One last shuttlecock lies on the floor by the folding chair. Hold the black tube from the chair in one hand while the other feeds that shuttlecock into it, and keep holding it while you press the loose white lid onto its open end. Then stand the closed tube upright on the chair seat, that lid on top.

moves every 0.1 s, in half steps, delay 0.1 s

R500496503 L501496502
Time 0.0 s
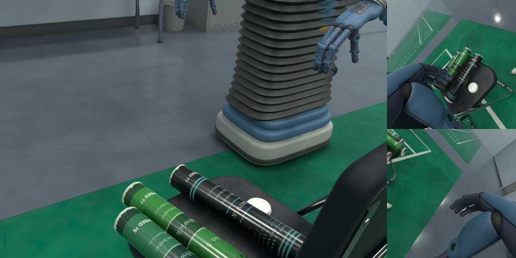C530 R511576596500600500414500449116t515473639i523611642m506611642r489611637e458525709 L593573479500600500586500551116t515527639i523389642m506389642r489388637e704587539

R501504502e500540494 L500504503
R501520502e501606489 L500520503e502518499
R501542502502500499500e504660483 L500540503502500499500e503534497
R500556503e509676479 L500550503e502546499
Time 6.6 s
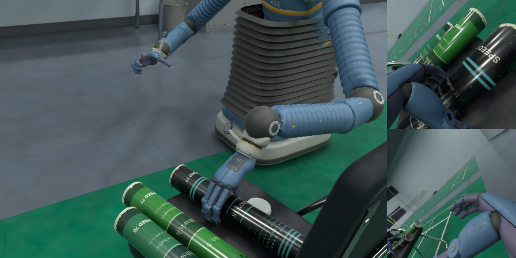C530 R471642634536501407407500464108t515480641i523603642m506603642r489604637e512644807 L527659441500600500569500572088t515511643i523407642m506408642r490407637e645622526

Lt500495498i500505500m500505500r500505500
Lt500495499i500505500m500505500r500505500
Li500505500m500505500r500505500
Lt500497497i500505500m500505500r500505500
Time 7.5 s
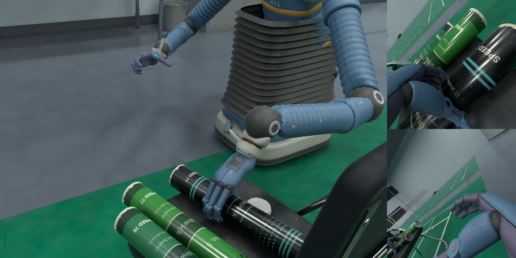C530 R471642634536501407407500464108t515480641i523603642m506603642r489604637e512644807 L527659441500600500569500572077t515508643i523416642m506416642r490414638e645622526

L500492503i499508499m500505499
L495478507r500503499
L490458513
L482430526
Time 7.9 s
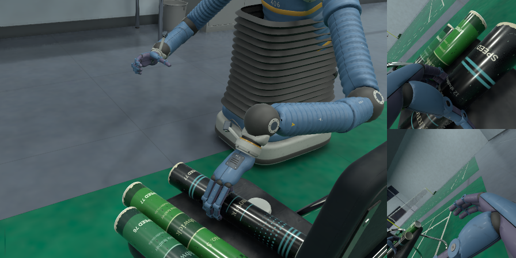C530 R471642634536501407407500464108t515480641i523603642m506603642r489604637e512644807 L526657442500600500569500572075t515506643i523416642m506416642r489414638e645622525

L475410535503500503500
L468398543509500508500
L464398550515502511500
L460398555519502516500e471488493
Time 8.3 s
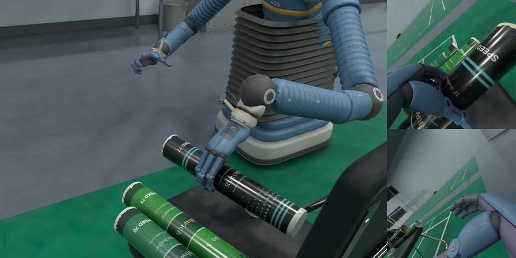C530 R471642634536501407407500464108t515480641i523603642m506603642r489604637e512644807 L520639450496600504569500572075t515506643i523416642m506416642r489414637e642619524

L462402557521502519500
L461410562521502521500
L463424571520502520500
L469448584520502517500
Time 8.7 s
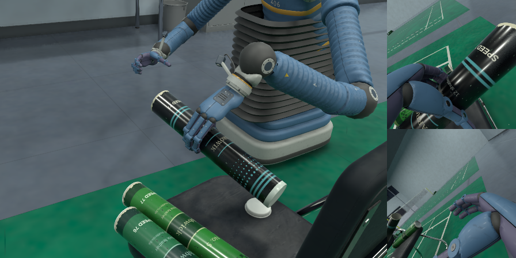C530 R471642634536501407407500464108t515480641i523603642m506603642r489604637e512644807 L510620464482597519570499571075t515506643i523416642m506416642r489414637e637617523

L474470599519502516500t499490502
L476488610517500514500
L479494613515500514500
L480498618515502514500
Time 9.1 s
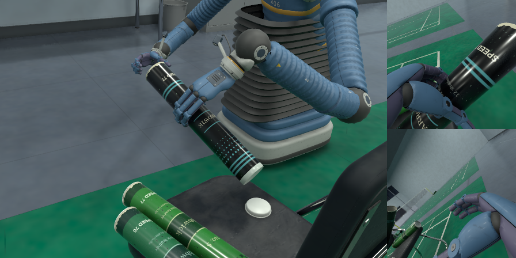C530 R471642634536501407407500464108t515480641i523603642m506603642r489604637e512644807 L504614486471591531570499571076t514507642i523416642m506416642r489414637e636624527

L480498618515502514500
L478498616516502513500
L478498616516502513500
L480500618516502513500
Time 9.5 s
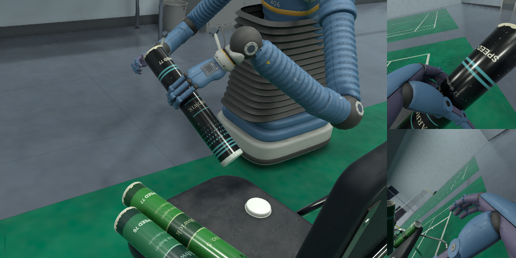C530 R471642634536501407407500464108t515480641i523603642m506603642r489604637e512644807 L498614511462583540571498570076t514507642i523416642m506416642r489414637e636634535

L480500618515502514500
L480504615516502515500
L479510613517502514500
L480522609519502516500
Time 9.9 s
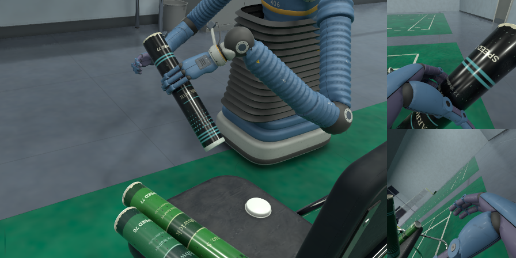C530 R471642634536501407407500464108t515480641i523603642m506603642r489604637e512644807 L493615536454574549572498569076t514507642i523416642m506416642r489414637e634646545

L482536608518502518500
L484552604521502519500
L482558602523502520500
L482562602523502520500
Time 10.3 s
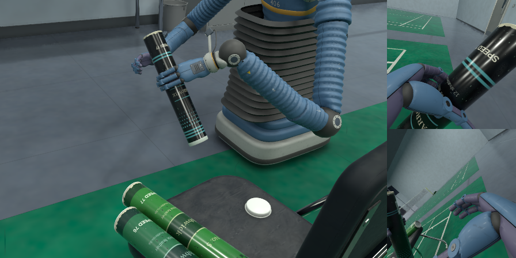C530 R471642634536500407407500464108t515480641i523603642m506603642r489604637e512644807 L488624560446559560573498568076t514507642i523416642m506416642r489414637e634659562

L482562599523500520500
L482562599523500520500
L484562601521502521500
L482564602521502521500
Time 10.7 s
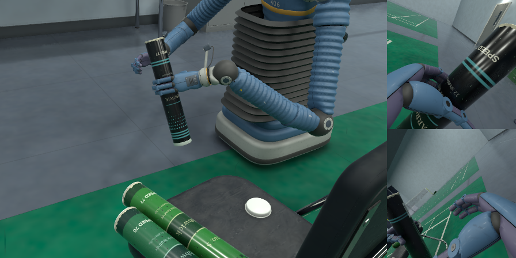C530 R471642634536500407407500464108t515480641i523603642m506603642r489604637e512644807 L483636582439540568574498567076t514507642i523416642m506416642r489414637e638672585

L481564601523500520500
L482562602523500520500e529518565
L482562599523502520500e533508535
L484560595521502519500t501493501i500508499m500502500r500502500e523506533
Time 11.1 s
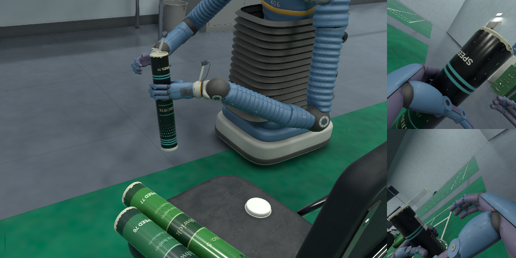C530 R471642634536500407407500464108t515480641i523603642m506603642r489604637e512644807 L479649604435519574575499566067t514502643i522419642m506420641r490416637e643679605

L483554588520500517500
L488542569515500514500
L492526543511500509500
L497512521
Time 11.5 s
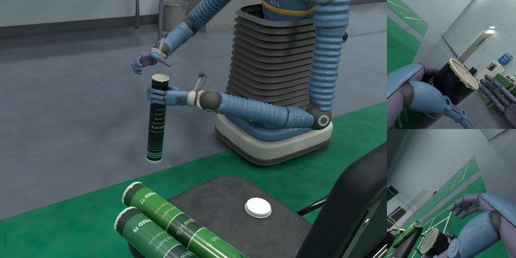C530 R471642634536500407407500464108t515480641i523603642m506603642r489604637e512644807 L475659621434502575575500566067t514502643i523420641m506421641r490417637e647680611

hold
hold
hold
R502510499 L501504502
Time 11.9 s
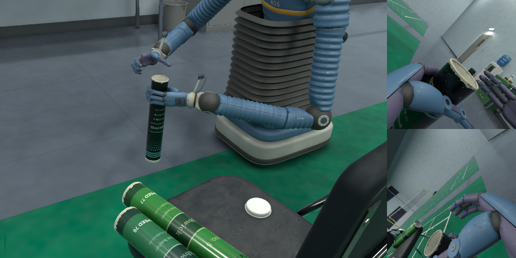C530 R471642634536500407407500464108t515480641i523603642m506603642r489604637e512644807 L475661623434500575575499566067t514502643i523420641m506421641r490417637e647680611

R502528499 L501516502
R503552497 L500534503500500497500
R503572497 L498546504500500494500
R503584497 L498554507502500493500
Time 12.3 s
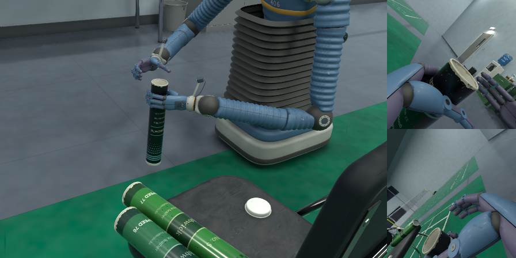C530 R471650634536500407407500464108t515480641i523603642m506603642r489604637e514646806 L475666623434501576575498566067t514502643i523420641m506421641r490417637e648679609

R503588497 L500554506502500493500
R503590497 L498544504
R505590496 L500534503
R503588497500500500500e522528473 L500524500t500494501i500506500r500502500
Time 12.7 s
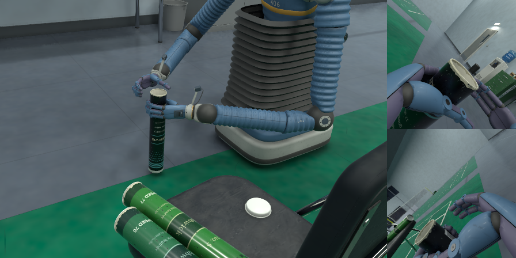C530 R471670633536500407407500464108t515480641i523603642m506603642r489604637e518651803 L474678624435503576575495565067t514502643i523420641m506421641r490417637e648679607

R503580497e521528472 L501516502
R502560499e513520478 L502508499
R502536499e505512485 L503504500
R502516499e501506492
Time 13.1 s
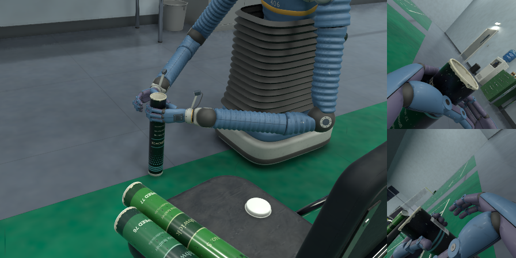C530 R472686633536500407407500464108t515480641i523603642m506603642r489604637e522656798 L474681624435503576575495566067t514503643i523419641m506421641r490417637e648678604

Re500502494
L500496500
hold
Lt501495501
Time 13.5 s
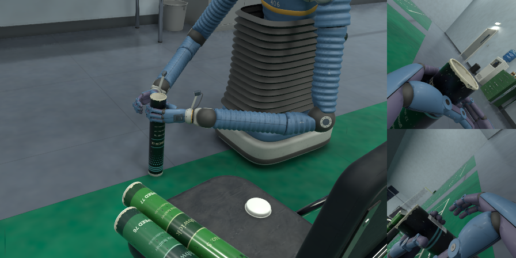C530 R472687633536500407407500464108t515480641i523603642m506603642r489604637e522657797 L474682624435503576575495565067t514503643i523419641m506421641r490417637e648678604

hold
Lt501497501i500503500r500501500
Lt499500500i500500501r500499500
L500498500t499500500i500499500m500499500
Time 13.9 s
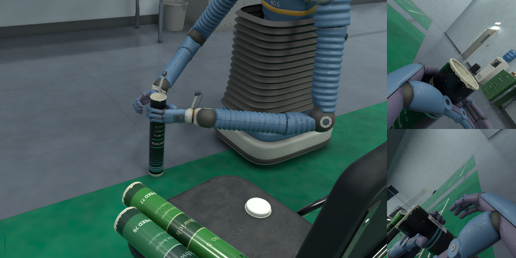C530 R472688633536500407407500464108t515480641i523603642m506603642r489604637e522657797 L474682624435503576575495565068t515503643i523419642m506421641r490417637e648678604

Lt499500500r500499500
Lt500501500i500500499m500498500r500499500
L503498500t500501501m500498500r500498500
Lt500503500i500495500m500494500r500495500
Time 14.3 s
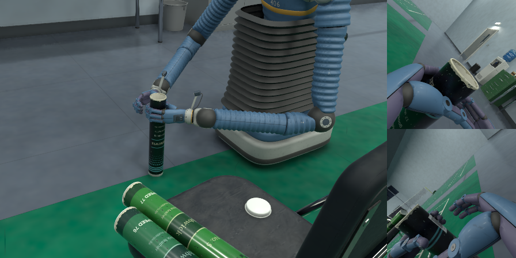C530 R472688633536500407407500464108t515480641i523603642m506603642r489604637e522657797 L474682624435503576575495565071t514505643i523417641m506420641r490415637e648678603

Lt500514495i500486500m500488500r500489500
L500496500t501516497i500485501m500485501r500488500
Lt501510499i500491500
Lt501502501i500498500m500494500
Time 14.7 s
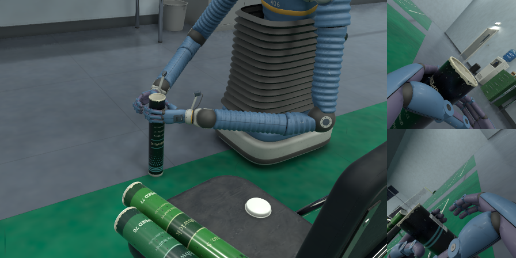C530 R472687633536500407407500464108t515480641i523603642m506603642r489604637e522657797 L474682624435503576575495565099t515518640i523403642m506405642r489403637e648678603

Lm500498500
Lt500499500
L500496497i500499500m500499500r500499500
L502496493i500498501m500498500r500498500
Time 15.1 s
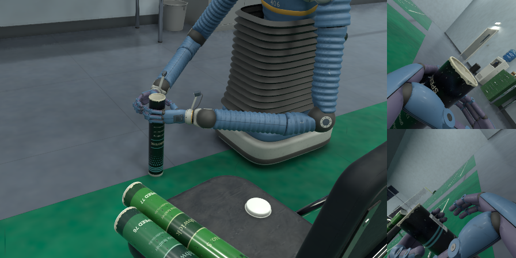C530 R472687633536500407407500464108t515480641i523603642m506603642r489604637e522657797 L474682624435503576575495565101t515518641i523402642m506402642r489401637e648678603

L506494482t500499500
L510494468i500499500
L516496454
L527496443
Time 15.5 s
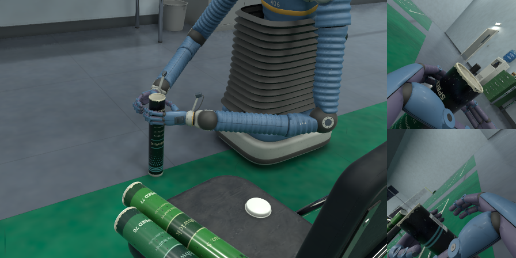C530 R472687633536500407407500464108t515480641i523603642m506603642r489604637e522657797 L475682619435503576575495566102t515517642i523400642m506400642r489400637e649677601

L542496429
R502496499 L556496418499498498500
R503496495 L559504418499494493500
R504496489 L550510426500488484500e552472444
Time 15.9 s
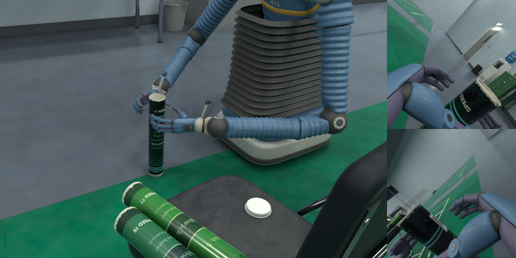C530 R472688633536500407407500464108t515480641i523603642m506603642r489604637e522657797 L485682604434504575575494566102t515517642i523400642m506400642r489400637e657675595

R505496485 L541516434499484480500e543492500
R509496479 L532520439499480477500e521526590
R510496475 L524526445499476474500e498542636
R509496474 L521532445498472470500e481538635
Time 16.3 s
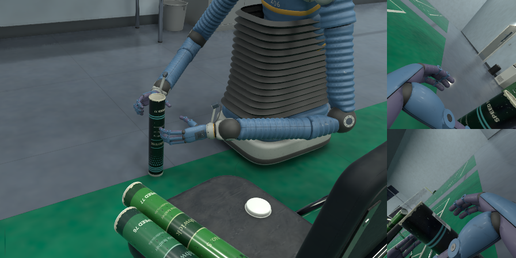C530 R473687629536500407407500464108t515480641i523603642m506603642r489604637e523658795 L493687589426515566564484575102t515517642i523400642m506400642r489399637e666674597

R510496468 L522538436497468463500e475526609
R513496460 L526544425498464457500e472516572
R516496457 L528548418497460453500e472510535
R516496457 L526550417497458450500e469506503
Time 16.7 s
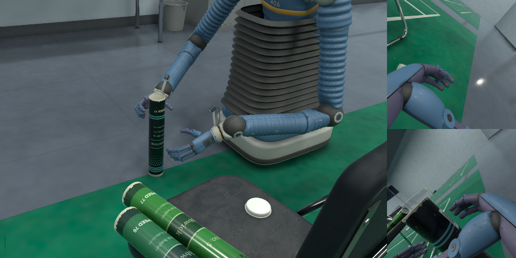C530 R476687621536500407407500464108t515480641i523603642m506603642r489604637e524661789 L498698573420538547538470588102t515517642i523400642m506400642r489399637e662679618

R513494460 L519550418495458451500e462502474
R511496464 L512548421497460453500e452500457
R509498474 L507550425498460452500e442496444
R507496484 L503550426497460450500e423496450
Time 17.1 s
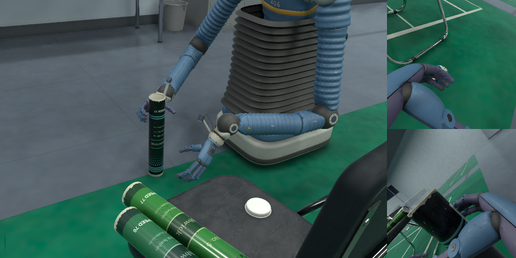C530 R478687613536500407407500464108t515480641i523603642m506603642r489604637e525665782 L503711555428565523498465593102t515517642i523400642m506400642r489399637e656680614

L498550428494460450500e414490439
L497554432497460450500e404488440
L497550429497462453500e393486455
L497548434498464454500e395476445
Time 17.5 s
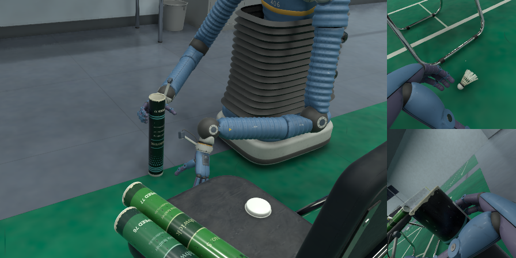C530 R479687612536500407407500464108t515480641i523603642m506603642r489604637e525665780 L505724538451587503459474587102t515517642i523400642m506400642r489399637e640678602

L495538449499472462500e412472441
L497524463498480473500e432478461
L500514482500488484500
hold
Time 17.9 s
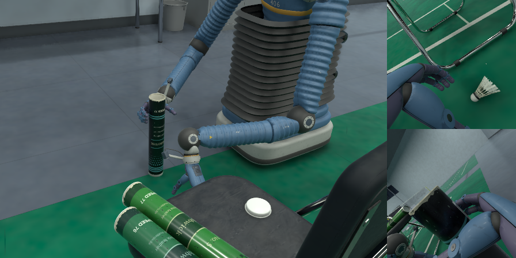C530 R479687612536500407407500464108t515480641i523603642m506603642r489604637e525665780 L506732527473596495439487578102t515517642i523400642m506400642r489399637e622674592

L499496498
hold
hold
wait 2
L500498500
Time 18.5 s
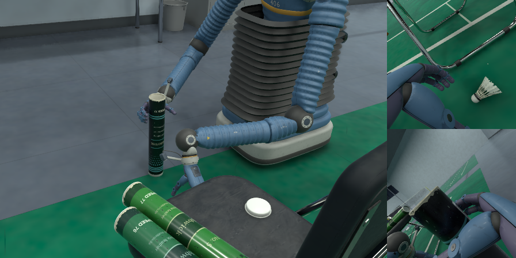C530 R479687612536500407407500464108t515480641i523603642m506603642r489604637e525665780 L505733527474597495438488577102t515517642i523400642m506400642r489399637e620673592

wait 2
Rt500502500i500499500m500499500r500499500
Rt500505500i500496500m500496500r500496500
Rt500506500i500495500m500495500r500495500
Rt500505502i500495500m500495500r500495500
Rt499504502i500495500m500495500r500495500
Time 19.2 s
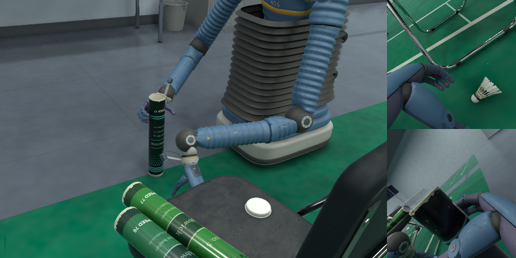C530 R479687612536500407407500464098t515486641i523599642m506599642r490599637e525665780 L505733527474597495438488577102t515517642i523400642m506400642r489399637e620673592

Rt500507500i500495500m500495500r500495500
Rt500506499i500495500m500495500r500495500
Ri500495500m500495500r500495500
Ri500495500m500495500r500495500
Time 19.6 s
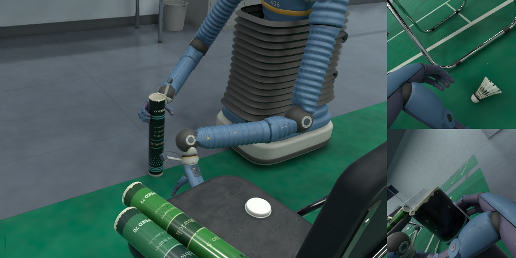C530 R479687612536500407407500464085t515493642i523593642m506592642r490593637e525665780 L505733527474597495438488577102t515517642i523400642m506400642r489399637e620673592

Ri500495500m500495500r500495500
Ri500495500m500495500r500495500
Rt500504499i500495500m500495500r500495500
Rt500498499i500495500m500495500r500499500
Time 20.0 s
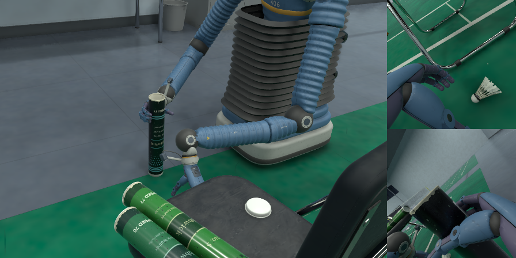C530 R479687612536500407407500464079t515492641i523586642m506586642r490588637e525665780 L505733527474597495438488577102t515517642i523400642m506400642r489399637e620673592

Ri501500500m500499500
Rt500507502i500498500
Rt500516504i499495499m500499499r500499500
Rt500521505i499489499m500495499r500498500
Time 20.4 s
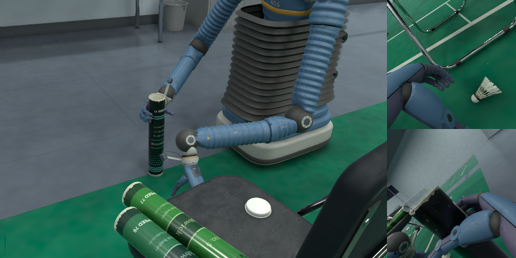C530 R479687612536500407407500464077t515493642i523585642m506585642r490587637e525665780 L505733527474597495438488577102t515517642i523400642m506400642r489399637e620673592

Rt500516504i499488499m500494499r500496500
Ri499487499m500493499
Rt500511502m500493499r500495499
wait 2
L492506491497500497500t500498500i500503500m500502500r500503500
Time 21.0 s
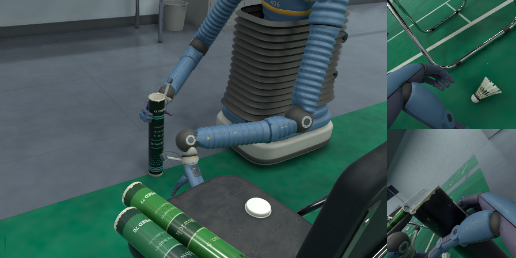C530 R479687612536500407407500464071t515497644i523583642m506584642r489587637e525665780 L505733527474597495438488577102t515517642i523400642m506400642r489399637e620673592

L482518479495500497500t500495501i500506500m500505500r500505500
L467534462492498494500t500494502m500505500r500505500
L460546450491496492500t500497501i500506500m500505500r500505500
L459550449491496492500t500499499i500505500m500505500r500505500
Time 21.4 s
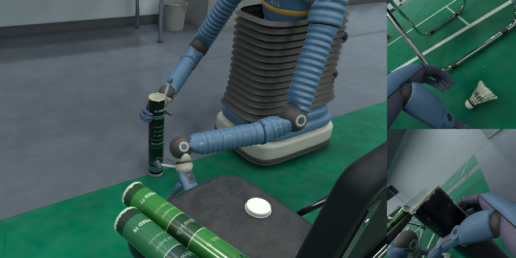C530 R479687612536500407407500464071t515497644i523583642m506584642r489587637e526665780 L501739520478597491437493577092t515512643i523406642m506405642r490405637e613671590

L462552453492496494500t500500501m500504500
L471548467493498495500t500496499i500501500m501500500
L483544480t500495502i500503500m500501500
L491542489t500498499i500500501
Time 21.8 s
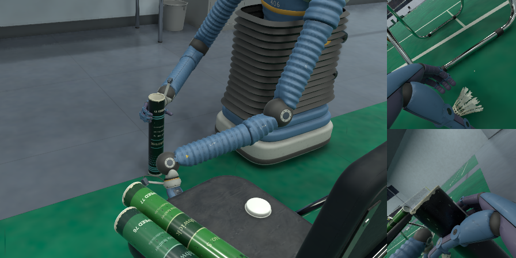C530 R479687612536500407407500464071t515497644i523583642m506584642r489587637e526665780 L494751511483598485435500576087t515512643i523410642m506408642r490409637e597664587

L492536494498500501500t500498499m499500500
L493526495t500497499i500502500m500501500
Rt499511501m500495499r500496500 L497516497t500492501i499505499m500502500
L499504498t500491502i499506499m500503499
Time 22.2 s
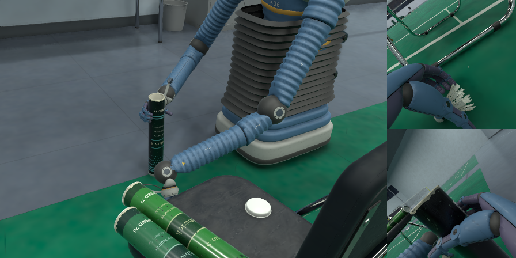C530 R479687612536500407407500464071t515497644i523583642m506584642r489587637e526665780 L492759510483597485435500576081t515507643i523412642m506409642r490409637e590661586

Lt500502498i500497500m501500500
Ri500490499 Lm500499500
hold
Lt501494501i501506500m500504500r500494500
